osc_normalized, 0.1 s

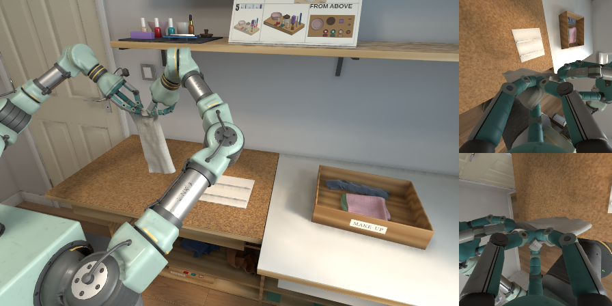R 579 -28 373, 28 59 -75, -54 -55 -64, 3, tips 0 -10 143, 8 2 144, -9 5 143. L 593 50 373, 19 -66 -73, 27 -68 69, 0, tips 0 8 148, 6 -1 148, -8 -5 150. Base. Camera -169 -494 666, 85 23 -47, 26 -97 1

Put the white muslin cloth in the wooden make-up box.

[0.004, -0.002, -0.001, 0.000, 0.000, 0.000, 1.00, 0.000, 0.000, 0.000, 0.000, 0.000, 0.000, 0.000, 0.000, 0.000, 0.005, -0.003, -0.002, 0.005, 0.005, 0.000, 0.89, 0.000, 0.000, 0.000, 0.000, 0.000, 0.000, 0.000, 0.000, 0.000, 0.001, -0.067, 0.000]
